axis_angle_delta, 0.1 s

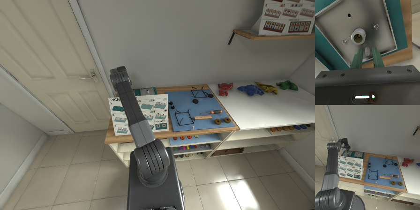R 802 208 77, 2 0 -100, 26 97 0, 23. Base. Head -6 46. Camera -86 -7 759, 69 -8 -72, -11 -99 0

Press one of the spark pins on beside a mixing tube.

position: 0.0 0.0 0.1; gripper: 2.7
base: 0.0 0.0 0.0
